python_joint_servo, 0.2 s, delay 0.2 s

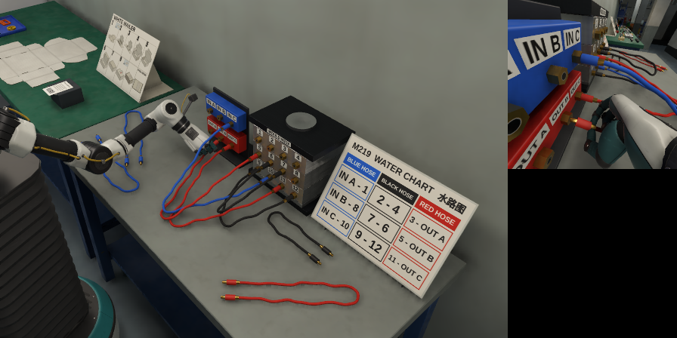R joints 41 13 55 -35 -80 118, 605 -482 905, 47 -19 -86, -38 -93 0, 0, tips 17 35 107, 20 55 108, 7 45 63, -10 43 56, -22 42 51. Torso joints 363. Base. Camera -603 -1311 2010, 68 37 -64, 48 -88 1
arm.servo_j([0.722, 0.219, 0.960, -0.608, -1.396, 2.051])
arm.gripper.move(0.000)
arm.move_thumb(0.017, 0.035, 0.107)
arm.move_index(0.020, 0.055, 0.108)
arm.move_middle(0.007, 0.045, 0.063)
arm.move_ring(-0.010, 0.043, 0.056)
arm.move_little(-0.022, 0.042, 0.051)
torso.move(0.363)
base.move(0.000, 0.000, 0.000)

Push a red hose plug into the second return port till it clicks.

arm.servo_j([0.755, 0.216, 0.924, -0.614, -1.392, 2.050])
arm.move_thumb(0.019, 0.047, 0.100)
arm.move_index(0.021, 0.044, 0.101)
arm.move_ring(-0.010, 0.044, 0.055)
